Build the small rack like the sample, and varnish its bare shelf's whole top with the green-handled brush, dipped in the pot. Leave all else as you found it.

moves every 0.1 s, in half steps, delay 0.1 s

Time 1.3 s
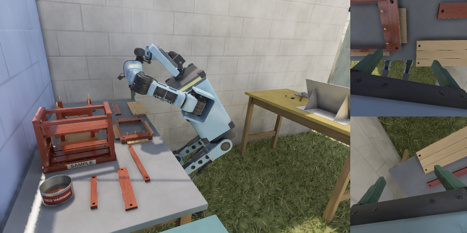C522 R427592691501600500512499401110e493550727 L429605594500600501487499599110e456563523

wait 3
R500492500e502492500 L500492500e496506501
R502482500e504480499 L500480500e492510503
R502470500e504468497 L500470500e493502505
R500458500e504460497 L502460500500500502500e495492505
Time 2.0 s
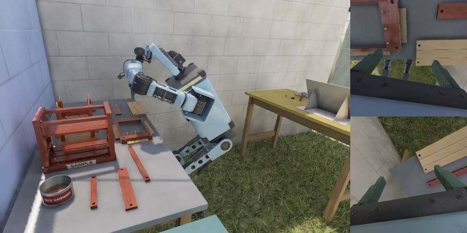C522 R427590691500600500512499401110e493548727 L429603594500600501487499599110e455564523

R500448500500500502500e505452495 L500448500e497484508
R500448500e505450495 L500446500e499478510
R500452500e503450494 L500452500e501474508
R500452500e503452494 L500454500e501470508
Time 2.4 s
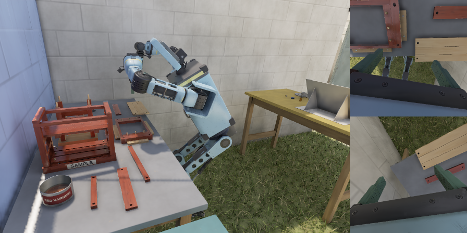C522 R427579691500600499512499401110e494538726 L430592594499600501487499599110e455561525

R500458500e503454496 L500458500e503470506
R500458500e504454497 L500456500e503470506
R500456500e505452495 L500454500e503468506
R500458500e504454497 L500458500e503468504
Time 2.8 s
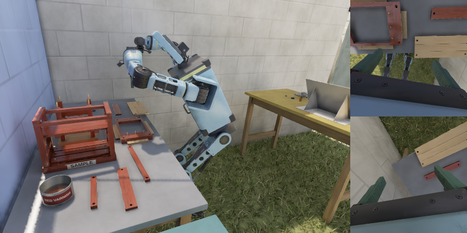C522 R427569691500600499512499401110e495528725 L430582594499600501487499599110e455555526

R502458500e504454497 L500460500e505468507
R500456500e504454497 L500458500e505468507
R500460500e504456497 L500460500500500502500e505470507
R500462500e504456497 L500462500e507470507
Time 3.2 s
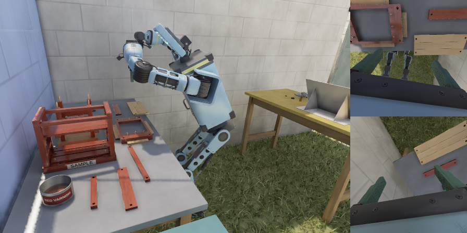C522 R427560691500600499512499401110e496518723 L430573594499600500487499599110e457547528

R500464500e504456497 L500462500e507472507
R498464500e503454496 L500464500e509474509
R498468500e503452496 L500470500500500498500e509476509
R498480500e501458496 L498482502e509484507
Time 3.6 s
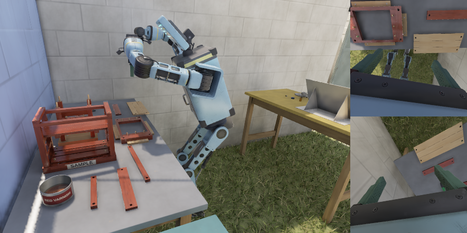C522 R427551691500600499512499401110e496508723 L430564594498600500487499599110e458541529

R498496500500500498500e496478497 L498496500500500498500e505502509
R498504500 L498504500e499512506
R498502500
hold
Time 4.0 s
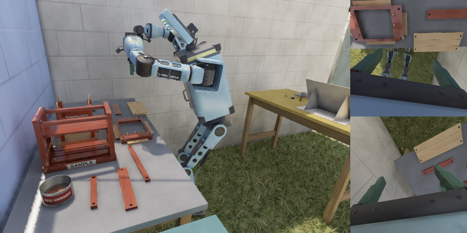C522 R427550691501600500512499401110e496502722 L429563594500600501487499599110e459541531

hold
hold
B499502502
B498507507
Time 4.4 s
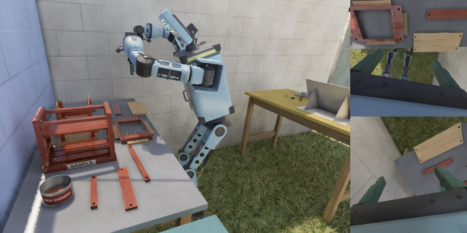C522 R427549691501600499512499401110e496503722 L429562594500600501487499599110e459541531

B496513513
B494520520
B493525526
B491529530
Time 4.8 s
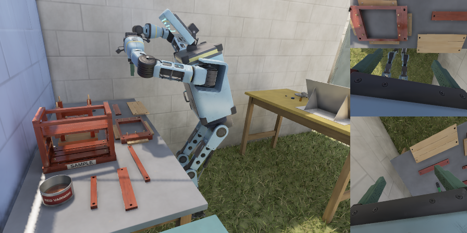C522 R426550682501600499516499401110e494503715 L432562586500600500484500599110e464541523

B490532532
B489534534
B490534534
B490533533
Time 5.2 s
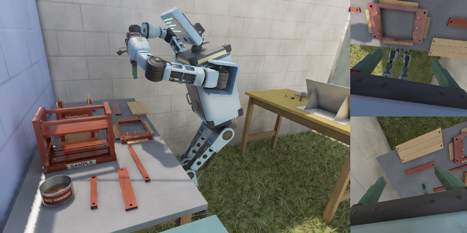C522 R425549657501600500525499403110e489502697 L440562562500600501474499597110e478541503

L500500500 B491529530
B492525526
B493520521
B495515515
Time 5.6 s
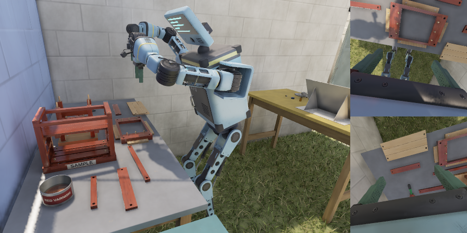C522 R426549633501600500534500406110e486502679 L450562539499600501465499594110e493541484

B498508509
hold
hold
hold
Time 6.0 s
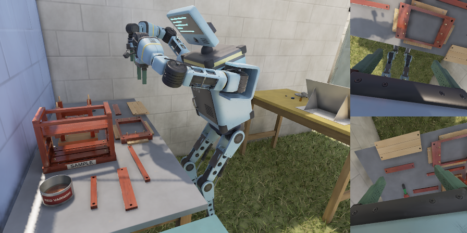C522 R427549625500600500537500407110e486502673 L454562532499600501462499593110e499541479

hold
hold
hold
hold
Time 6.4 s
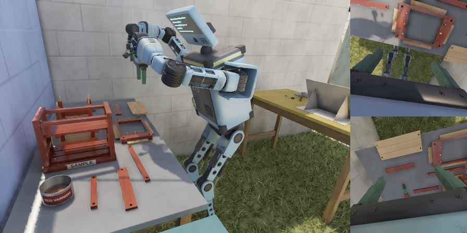C522 R427549626501600500537499407110e486503674 L454562533499600500463499593110e498541479

hold
hold
hold
R506510485 L506504474e511492472
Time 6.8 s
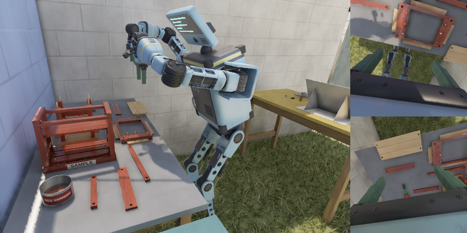C522 R427549626501600500537499407110e486503674 L454562533500600500463499593110e498541479

R515522469 L512510444e526480441
R522532451 L518514414e545468415
R526538441 L522516399e557464409
R526538441 L525516391e567464409
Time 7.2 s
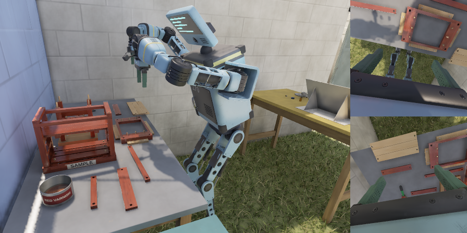C522 R430555618501600500537500407110e485502672 L456565519499600500462499593110e504537468

R523536449 L525516391e565476420
R518528462 L524516393e562498428
R511518474 L524518393e556514436
R505510487 L523518391e556520441
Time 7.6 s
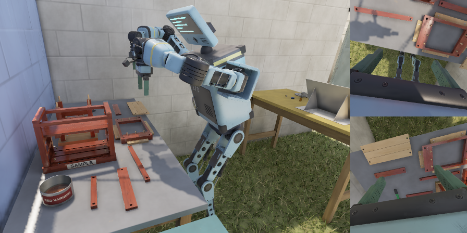C522 R435562609501600500537500407110e483500668 L462568496499600501463499593110e518532450

L522516392e559520446
L523518391e558518452
L525518391
R500500500 L524518393499500497500
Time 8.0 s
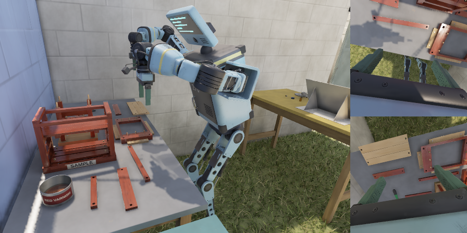C522 R435562608501600500537500407110e482500667 L467572472499600501463499593110e531537437

L522518392
L521516396
L519514404
L517512427e529502486
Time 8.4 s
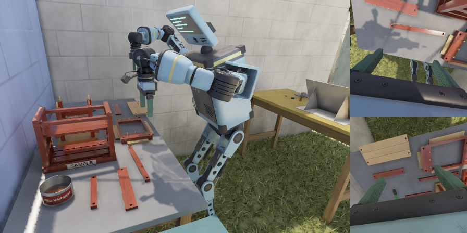C522 R435562607501600500537500407110e482500667 L471576449500600501463499593110e542541430

L512508449
L503502476
R500498500
L500500500
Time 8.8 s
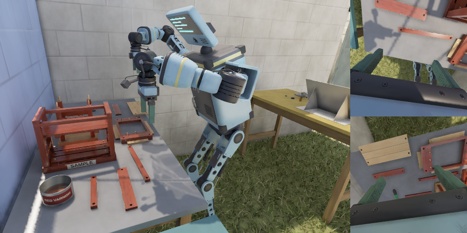C522 R435562607501600500537500407110e482500667 L473577440500600500463500593110e547542428

hold
hold
R499500502
R498498506501502503500
R497496512
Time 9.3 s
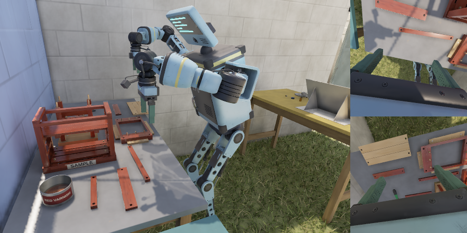C522 R435562608500600500537500407110e482500667 L474577439500600500462500593110e547542428

R498494516499504502500
R497494523497506501500e513502516
R495492528497508503500e518500518
R495490533498510504500
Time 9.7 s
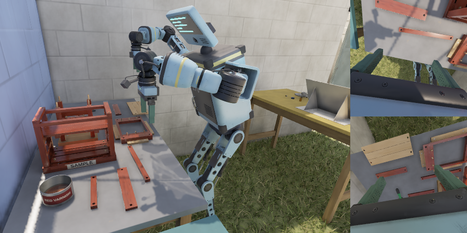C522 R434561612499600499533499406110e484500670 L474577440500600500462500593110e547542428

R498490538498512504500
R498490542497512503500e525510529
R499490545495514502500e527510530
R498490547495514502500e528514533
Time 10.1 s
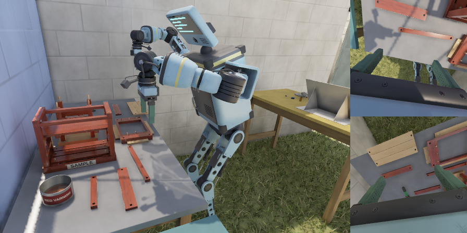C522 R434559619496600497526498403110e489502675 L474578440500600500462500593110e547542428

R499494549495514502500e527518535
R501498550495516502500e529524535
R503498551492516503500e531526536
R506502550491516501500
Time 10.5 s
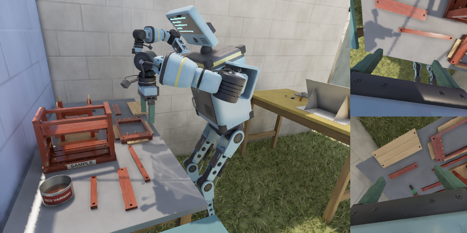C522 R434558631494600492513493401110e495506683 L474578440500600500462500593110e548542428

R505504545491514501500
R504512543491514501500
R506516539489512500500
R508518533488510497500
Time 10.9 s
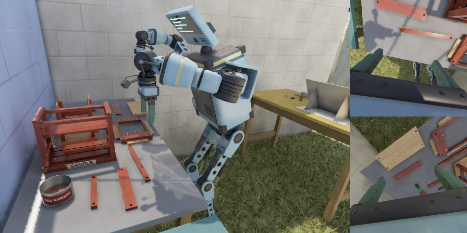C522 R435559640492599485503485401110e501514691 L474577440500600500462500593110e548542428

R507522526488510497500
R505524519488508497500e509544521
R504526510488506497500e503552519
R501526503489504495500e496556516
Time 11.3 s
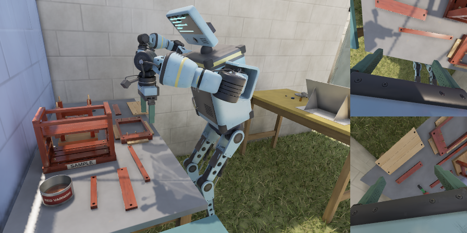C522 R436563645492597477497477403110e504525697 L474577440500600500462500593110e548542428

R500528494489502495500e487556510
R499526487491500496500e483552506
R497526480491496496500e476550501
R496522472493494497500e473548498
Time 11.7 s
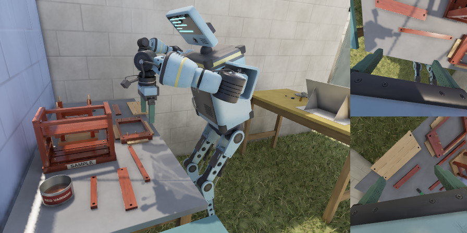C522 R436570643495595469495468405110e502537700 L474577440500600500462500593110e547542428

R494520467494494498500e468546494
R494516461494492498500e465540490
R494510457496490498500
R495508455498488499500
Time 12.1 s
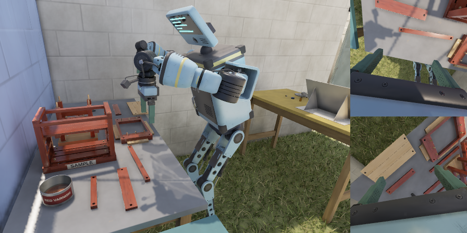C522 R435573636498593464499464407110e495547698 L474577440500600500462500593110e547542428

R495504455501486498500e457520478 Le501500498
R498502456503486497500e458510476
R501496451505484498500e453504472
R500496452507484499500e454500470
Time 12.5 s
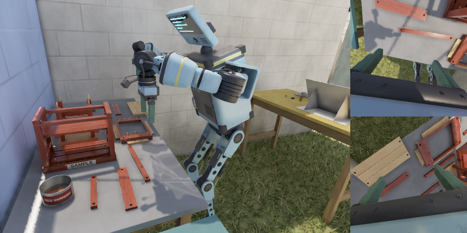C522 R434574626504594466509465407110e486552694 L474577440500600500463500593110e547542428

R501492460509484499500e458496470
R502488464510484502500e459492468
R501486466512486503500e464484470
R501488470512488503500e468480472
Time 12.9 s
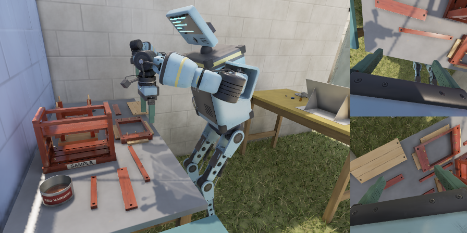C522 R434572617507596473521472406110e477551687 L474577440500600500462500593110e547542428

R502484475512488503500e474474474
R503484477514488503500e473476472
R502480479513490505500e476476473
R501486481513492505500e481474477
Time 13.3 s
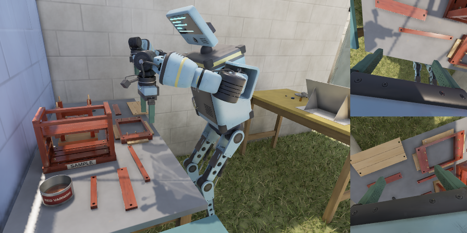C522 R435569612506599484530483406110e470546681 L474577440500600500462500593110e547542428

R500484485511494505500e485472479
R500484489511494505500e488476482
R501484492509494504500e491480485
R500488494509496504500e491482485
